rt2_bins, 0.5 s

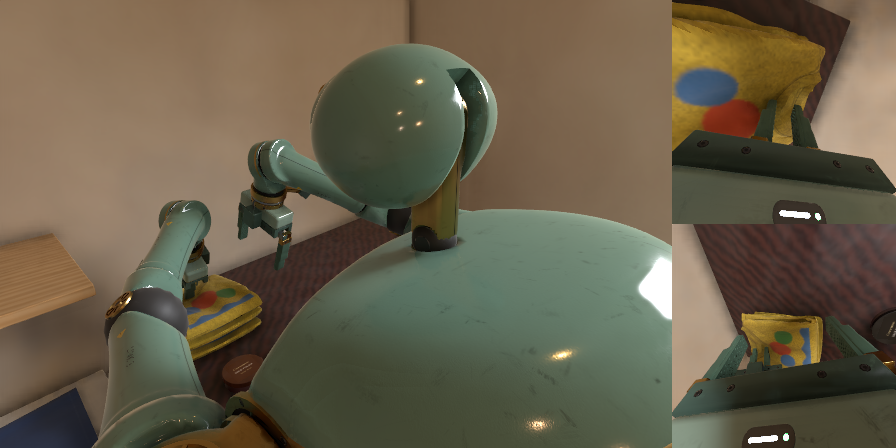R 597 -130 164, 37 3 -93, -92 -9 -37, 110. L 722 -2 76, 47 -3 -88, 88 -6 47, 22. Base. Camera -72 265 487, 69 -64 -35, -70 -72 -6

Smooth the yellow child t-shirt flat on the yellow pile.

0 128 128 128 128 128 128 0 128 127 123 128 128 128 204 128 128 128
